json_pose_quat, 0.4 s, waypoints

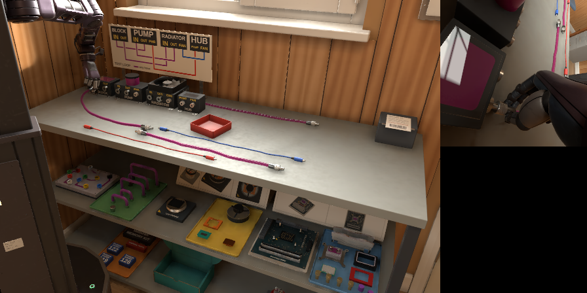R 454 -391 39, 25 26 -93, -94 -19 -30, 7, tips 8 28 104, 20 45 105, 6 50 106, -9 36 47, -18 35 43. Base. Camera -1130 -87 592, 75 -45 -48, -51 -86 2
{"arm": {"position": [0.454, -0.391, 0.039], "rotation": [0.184, -0.770, 0.611, -0.015], "gripper": 0.007, "thumb": [0.008, 0.028, 0.104], "index": [0.020, 0.045, 0.105], "middle": [0.006, 0.050, 0.106], "ring": [-0.009, 0.036, 0.047], "little": [-0.018, 0.035, 0.043]}, "base": [0.000, 0.000, 0.000]}

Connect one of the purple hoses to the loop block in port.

{"arm": {"position": [0.459, -0.397, 0.039], "rotation": [0.184, -0.770, 0.611, -0.017], "gripper": 0.000, "thumb": [0.019, 0.070, 0.079], "index": [0.015, 0.024, 0.094], "middle": [0.003, 0.027, 0.093], "little": [-0.018, 0.034, 0.044]}}
